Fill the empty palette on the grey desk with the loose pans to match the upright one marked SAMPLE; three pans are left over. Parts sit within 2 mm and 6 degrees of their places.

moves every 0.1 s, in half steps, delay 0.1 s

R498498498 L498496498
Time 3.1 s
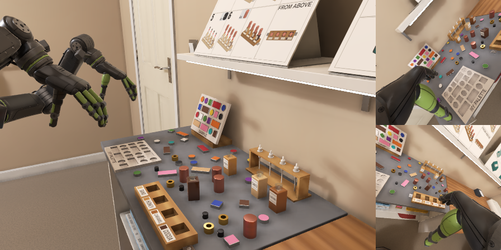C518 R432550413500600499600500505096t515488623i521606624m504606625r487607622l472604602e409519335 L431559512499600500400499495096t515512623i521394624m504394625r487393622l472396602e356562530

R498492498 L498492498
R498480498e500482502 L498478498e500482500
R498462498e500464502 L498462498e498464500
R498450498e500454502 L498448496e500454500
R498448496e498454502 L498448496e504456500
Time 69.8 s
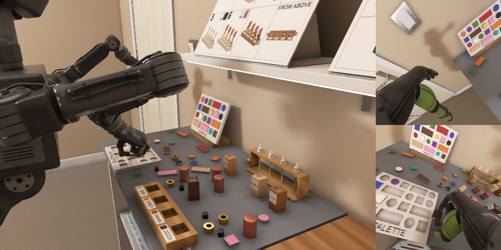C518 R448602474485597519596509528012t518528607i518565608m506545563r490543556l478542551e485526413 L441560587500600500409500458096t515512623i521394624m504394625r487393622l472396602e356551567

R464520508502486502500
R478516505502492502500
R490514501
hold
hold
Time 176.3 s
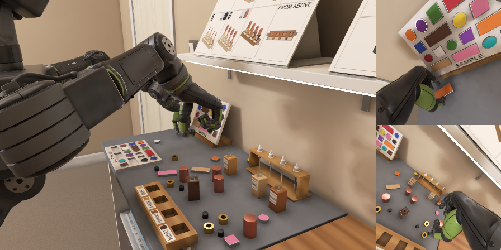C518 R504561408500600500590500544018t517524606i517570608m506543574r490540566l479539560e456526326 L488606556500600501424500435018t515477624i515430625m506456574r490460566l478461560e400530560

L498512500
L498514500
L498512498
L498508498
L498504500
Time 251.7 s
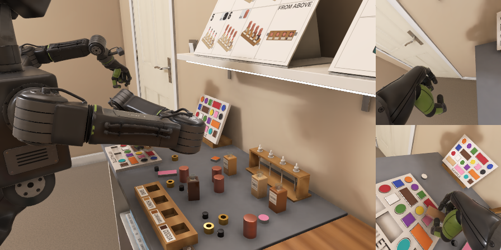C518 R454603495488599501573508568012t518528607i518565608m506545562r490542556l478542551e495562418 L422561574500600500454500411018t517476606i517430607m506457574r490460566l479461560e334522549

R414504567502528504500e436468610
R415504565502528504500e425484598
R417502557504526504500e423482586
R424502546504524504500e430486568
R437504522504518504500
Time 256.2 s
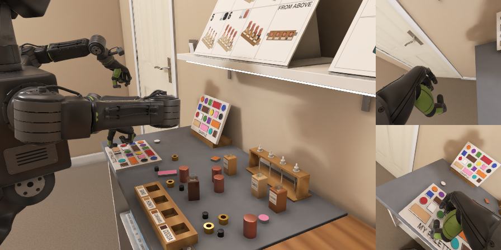C518 R431605505488599512578502563018t517524606i517570607m506543574r490541564l478539560e480554443 L422561574500600500454500411018t517476606i517430607m506457574r490460566l479461560e334522549

R553496449496466496500
R553498449498466494500
R555498447498466494500
R555498447498466496500
R555498447498466496500
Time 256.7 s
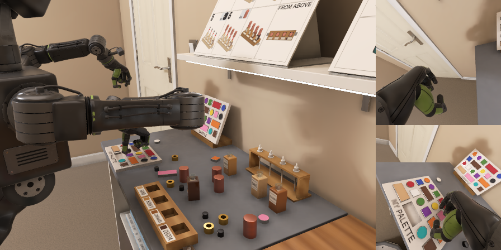C518 R445605493490599506557501582018t517524606i517570607m506543575r490541566l478539560e496549421 L422561574500600500454500411018t517476606i517430607m506457574r490460566l479461560e334522549

R553498447498466494500
R553498449498464494500
R553498447498464494500
R553498447500466496500
R553498447500466496500
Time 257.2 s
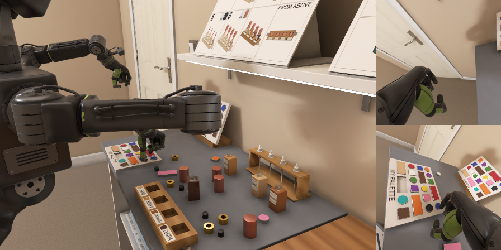C518 R461605478494600501524500597018t517524606i517570607m506543575r490541566l478539560e503543395 L422561574500600500454500411018t517476606i517430607m506457574r490460566l479461560e334522549

R555498447500466494500
R553498449500466494500
R549500451502468494500
R540504458502474496500
R530510468500482496500
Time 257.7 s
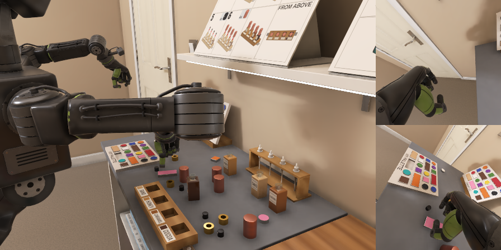C518 R475605465498600501495499600018t517524606i517570607m506543575r490541566l478539560e502537372 L422561574500600500454500411018t517476606i517430607m506457574r490460566l479461560e334522549

R519516481500490498500
R507516490
R500512496498498500500
hold
hold
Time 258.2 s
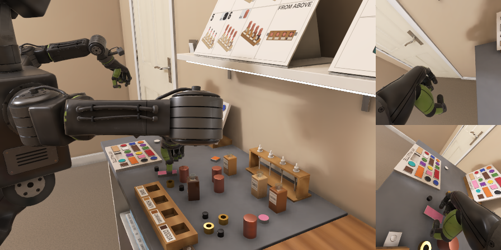C518 R478609462499600501488499599018t517524606i517570607m506543575r490541566l478539560e501537367 L422561574500600500454500411018t517476606i517430607m506457574r490460566l479461560e334522549

hold
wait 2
R496510500
R492520502
R494520500
R498512498e500504506
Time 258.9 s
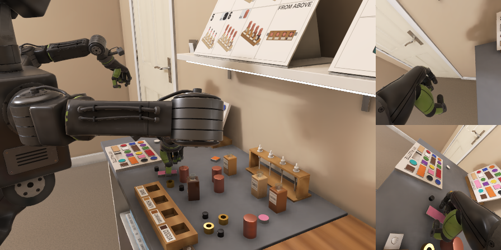C518 R477612462499600500488500599018t517524606i517570607m506543575r490541566l478539560e501539369 L422561574500600500454500411018t517476606i517430607m506457574r490460566l479461560e334522549

R500506498e502498500
Re500498502
hold
Rt500506500i500494500
Rt500512500i501488500
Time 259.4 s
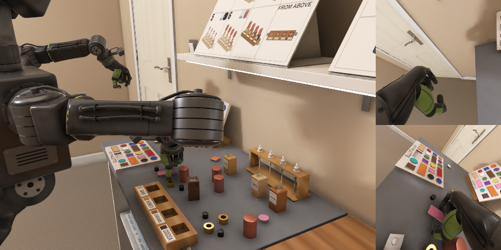C518 R477613462499600500488500599018t517524606i517570607m506543575r490541566l478539560e502539370 L422561574500600500454500411018t517476606i517430607m506457574r490460566l479461560e334522549

Rt500505500i500499500
Rt500501499i500499499m500500498r500500499l500500499
Rt501503497i501497497m500500497r500500497l501500497
Rt501501498m500500497
Rt501503499m500500497r500500497l501500497
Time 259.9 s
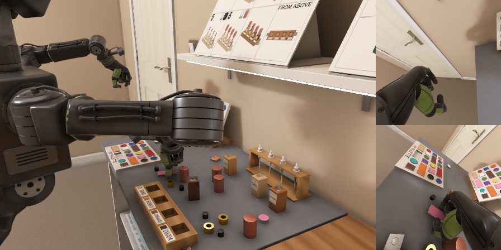C518 R477613462499600500488500599011t517529606i518566607m506543572r490541564l479539558e501539370 L422561574500600500454500411018t517476606i517430607m506457574r490460566l479461560e334522549

R500492498t500504499i500496499m500500497r500500497
R500484498t500505499i500495499m500500497l500500498
R498474498t500506498i501494498m500500497r500500497l500500498
R498468498m500500497l500501498
R498476498i501494498m500500497r500501497l500501498
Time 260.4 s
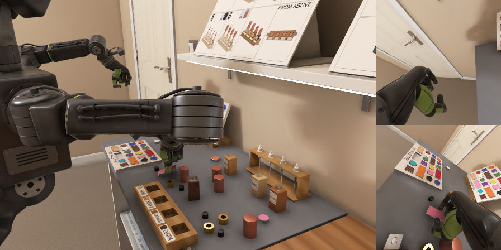C518 R477610462499600500488500599011t517529606i517566607m506543567r490540560l479540554e501538369 L422561574500600500454500411018t517476606i517430607m506457574r490460566l479461560e334522549

Rm500500497l500501498
R500496498l500501498
Rt500507498m500501498r500501499
R500496498
R498488500500506500500
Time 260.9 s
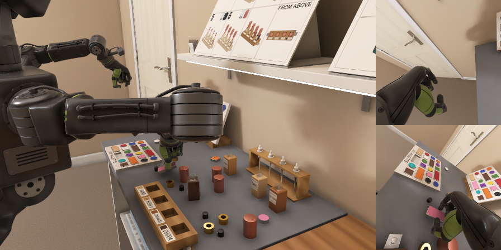C518 R477608462499600500488500599011t517529607i518565608m506544563r490542557l478541551e501536368 L422561574500600500454500411018t517476606i517430607m506457574r490460566l479461560e334522549

R492478504500514502500m500501499r499501499
R481468511498522504500
R471462520498526504500
R463460526498532504500
R458462530498536506500
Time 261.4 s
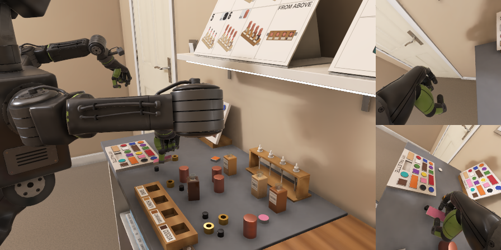C518 R473601465497600499505501600012t517529607i517566608m506545562r490543556l478541551e502535371 L422561574500600500454500411018t517476606i517430607m506457574r490460566l479461560e334522549

R452468535498536506500
R450476535498536506500e505486582
R448484535500536506500
R448488537500538506500
R446494537500538506500
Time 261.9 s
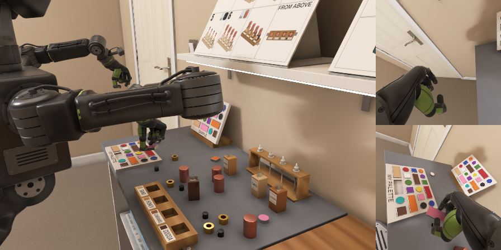C518 R460594475491600500538504593012t517529607i517566608m506545562r490543556l478541551e503532390 L422561574500600500454500411018t517476606i517430607m506457574r490460566l479461560e334522549

R446496537500536506500
R448500535500536508500
R448502535500536508500
R448506535502536506500
R448510535502536506500
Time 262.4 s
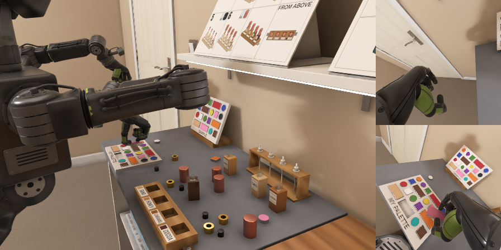C518 R446595486485599504566507575012t517529607i517566608m506545562r490543556l478541551e498534416 L422561574500600500454500411018t517476606i517430607m506457574r490460566l479461560e334522549

R450520533502536506500
R454528529502536506500
R459532524504534506500
R465534522504530504500
R473532518502524502500e464542540
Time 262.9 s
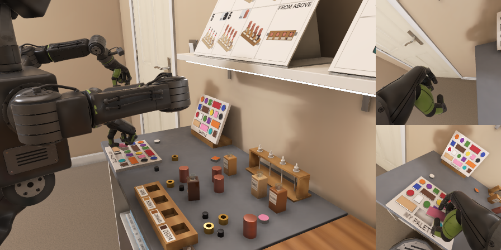C518 R433601494483598512586509550011t517529607i517566608m506545562r490543556l478541551e487541437 L422561574500600500454500411018t517476606i517430607m506457574r490460566l479461560e334522549

R481528511502516502500e473552524
R488522507e484548509
R494516500e490536503
R498508498500500500500
hold
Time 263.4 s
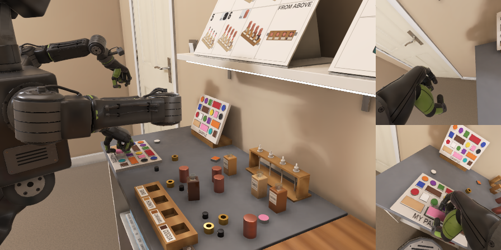C518 R429608497483597514590510541011t517529607i517566608m506545562r490543556l478541551e481552442 L422561574500600500454500411018t517476606i517430607m506457574r490460566l479461560e334522549

hold
hold
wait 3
R500502498504502502500e502512496
R500504498506502504500e503526490
R500506498
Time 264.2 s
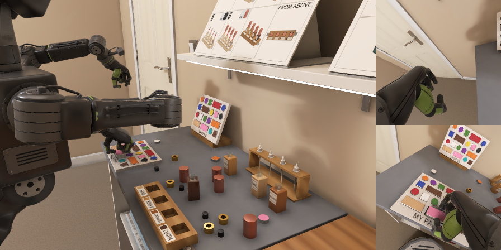C518 R429609497482597516591510541011t517529607i517566608m506545562r490543556l478541551e481554442 L422561574500600500454500411018t517476606i517430607m506457574r490460566l479461560e334522549

R500506500e500524494
R500504504502500500500
R502502504
hold
R502500498502500498500
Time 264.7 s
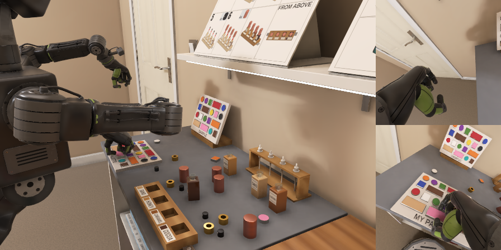C518 R429610498481597517591510541012t517529607i517565608m506545562r490543556l478541551e481559440 L422561574500600500454500411018t517476606i517430607m506457574r490460566l479461560e334522549

R500502496508500494500e494516500
R500504496514500491500e492532496
R500502496510500493500
hold
hold
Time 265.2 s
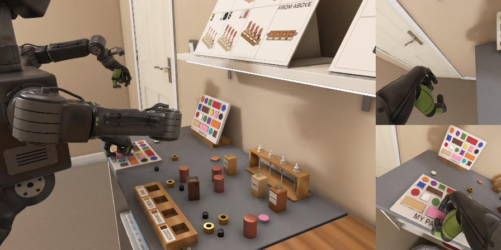C518 R429611498486596524591503542012t517528607i518565608m506545562r490543556l478541551e481563440 L422561574500600500454500411018t517476606i517430607m506457574r490460566l479461560e334522549

R500498498
hold
hold
Rt501504498i501497499
Rt500501500i500499500
Rt500498500i500502500
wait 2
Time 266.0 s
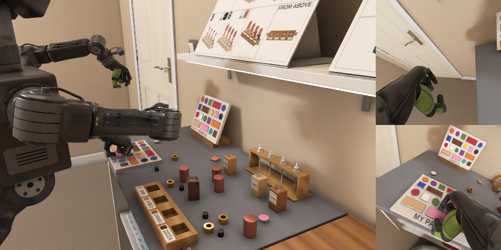C518 R429611498486596524591503541012t517528607i518565608m506545562r490543556l478541551e480563440 L422561574500600500454500411018t517476606i517430607m506457574r490460566l479461560e334522549

Rm500499505r500499502l500499502
R500494498m500498507r500498506l501498505
R500488498m500499508r500500505l500499504
R504476494500500498500t500497500i499503500m500500506r500500503
R511464485496500496500m500500504r500500502l500500502e510462503
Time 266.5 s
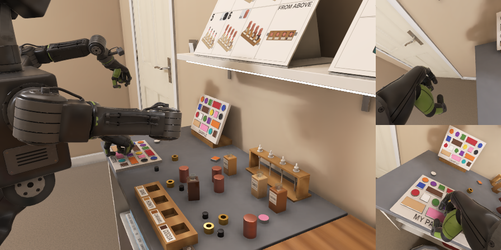C518 R429610498486596524591503542014t517527607i518567608m506543569r490541561l478540555e481562440 L422561574500600500454500411018t517476606i517430607m506457574r490460566l479461560e334522549

R524454471492500496500m500500503r500500502e520428499
R537444452490500495500r500500502e531398486
R547436437488500493500t500500499r500500502l501500502e535376474 Le498500500
R550434435486500493500e530366460
R555438439486500493500r500500502e525386449
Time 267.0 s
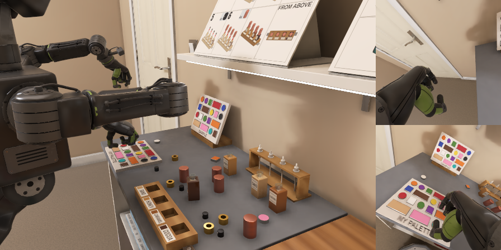C518 R437598489491598517591502541018t517524607i517570608m506544574r490541564l478540558e487541437 L422561574500600500454500411018t517476606i517430607m506457574r490460566l479461560e334522549

R561442441485500491500r500499501l500500501e526416436
R563446444486500493500r500499501e520420429
R555450447486500493500e516432431
R536456456490500495500e509454447
R508464467492498496500
